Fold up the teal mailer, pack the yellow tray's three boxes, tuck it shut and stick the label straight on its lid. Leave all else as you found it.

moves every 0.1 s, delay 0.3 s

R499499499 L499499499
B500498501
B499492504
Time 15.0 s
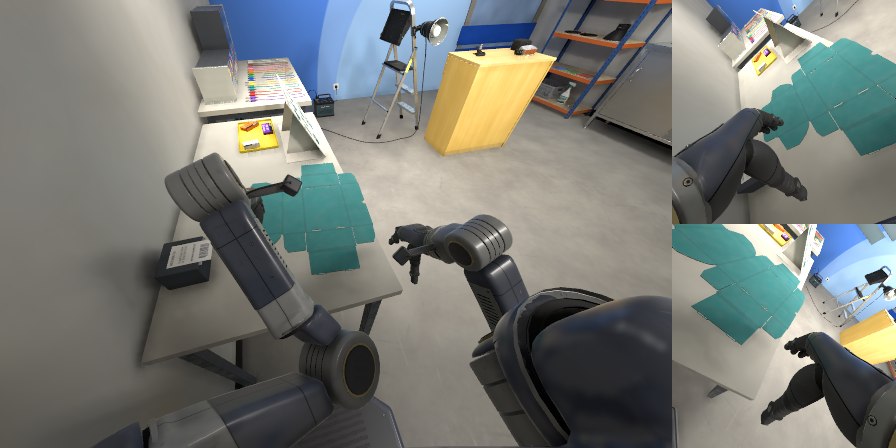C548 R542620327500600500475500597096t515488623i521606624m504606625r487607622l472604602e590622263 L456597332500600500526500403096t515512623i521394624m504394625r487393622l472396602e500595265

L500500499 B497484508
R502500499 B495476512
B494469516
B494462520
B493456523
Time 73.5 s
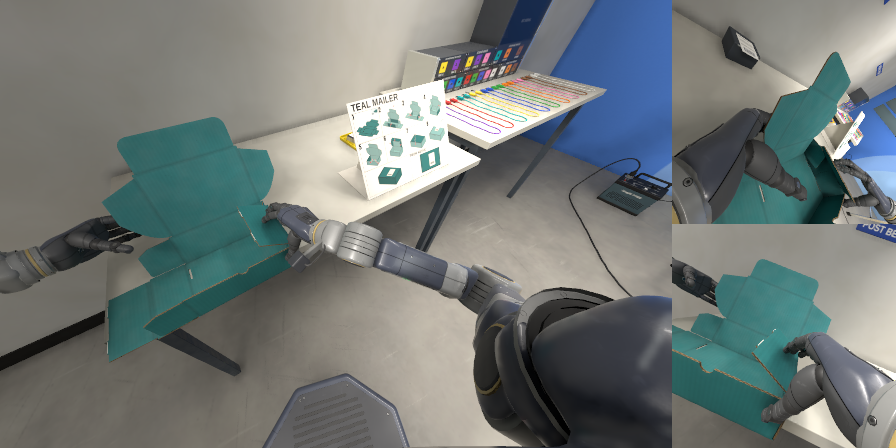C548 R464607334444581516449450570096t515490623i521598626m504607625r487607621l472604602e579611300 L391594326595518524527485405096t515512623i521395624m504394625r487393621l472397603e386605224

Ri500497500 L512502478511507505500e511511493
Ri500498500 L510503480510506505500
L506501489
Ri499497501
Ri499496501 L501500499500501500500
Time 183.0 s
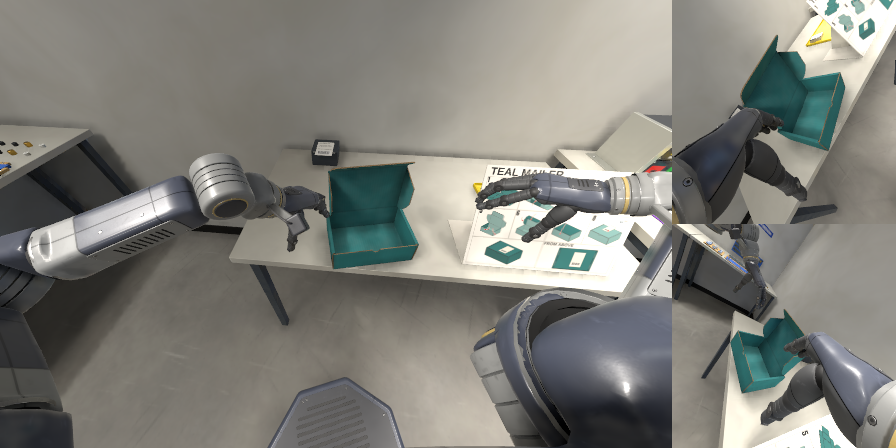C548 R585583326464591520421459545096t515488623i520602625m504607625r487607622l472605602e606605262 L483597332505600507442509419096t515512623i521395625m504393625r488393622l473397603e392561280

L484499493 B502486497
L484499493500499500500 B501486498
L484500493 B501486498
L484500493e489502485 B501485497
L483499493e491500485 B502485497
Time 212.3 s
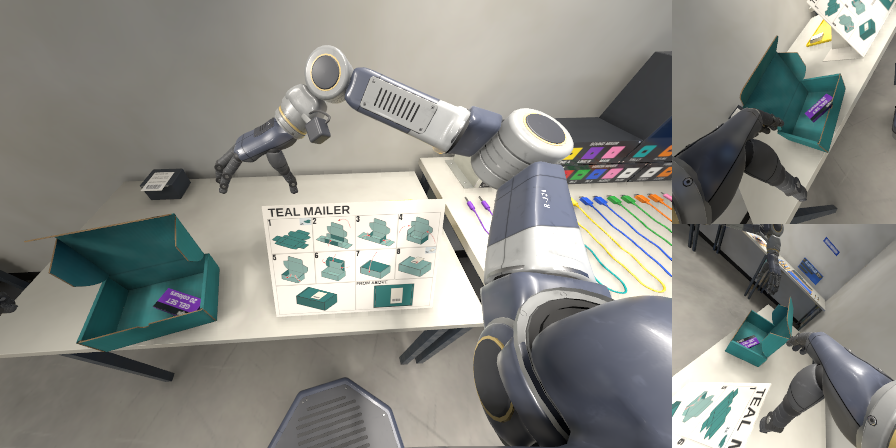C548 R463572339482598497403481483096t515480619i521613620m504613622r487614618l472611597e569545325 L350597274504600508455509411096t515512623i521395625m504393625r488393622l473397603e380577195

R543519526500510498500e526509489
R543522526500512497500e525509488
R543523525500513497500e524508487
R543523525500514497500e523507486
R542522524500515497500e521506486
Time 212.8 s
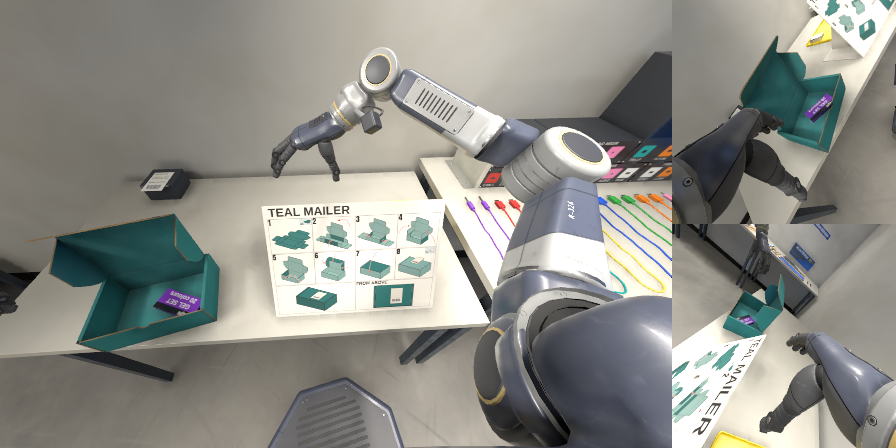C548 R485577355483599499402483494096t515480619i521613620m504613622r487614618l472611597e582550320 L350598274504600508455509411096t515512623i521395625m504393625r488393622l473397603e380577195

R542521524500517496500e518503487
R542521524499520495500e517497485
R542521523498523495500
R542521522498524495500
R542522522498523495500e510496490
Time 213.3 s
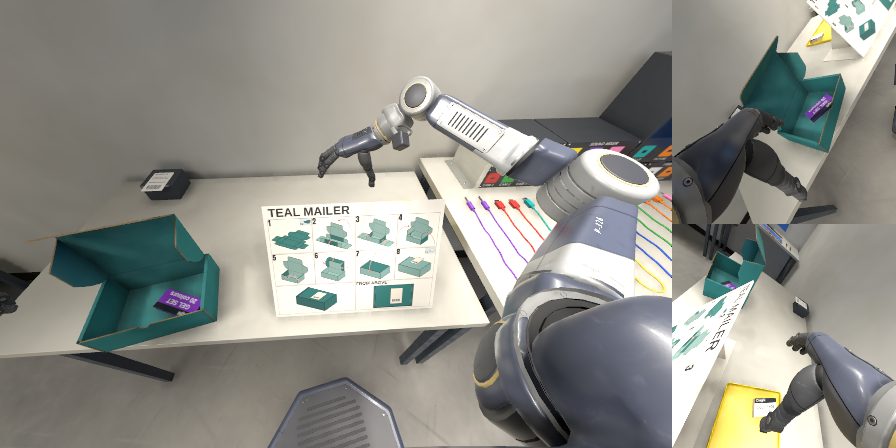C548 R508590369489599502403489522096t515480619i521613620m504613622r487614618l472611597e595554312 L350598274504600508455509411096t515512623i521395625m504393625r488393622l473397603e380577195

R542524521499518496500e507501494
R541525521500512497500e506508495
R540528519500507499500e504516498
R539529519500503500500e502522500
R538531518500501500500e499524502
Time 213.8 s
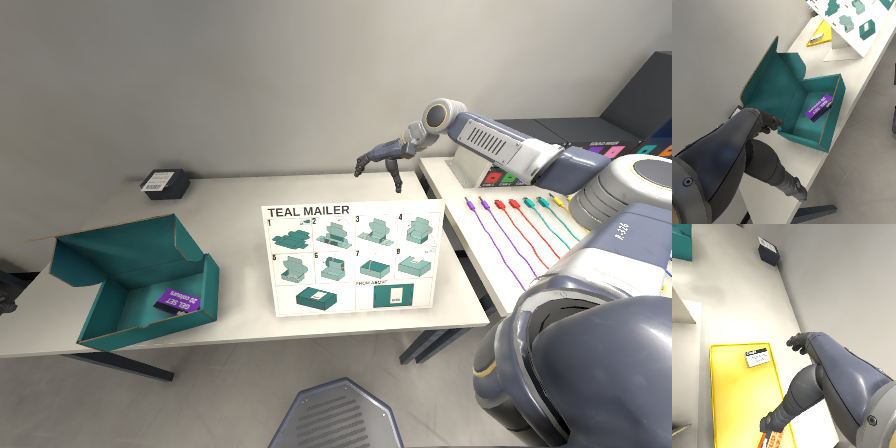C548 R532603382499600500419499559096t515480619i521613620m504613622r487614618l472611597e601553306 L350598274504600508455508411096t515512623i521395625m504393625r488393622l473397603e380577195

R537533517e497524502
R536534516e494525504
R533532515e491522507
R521520508
R507506502
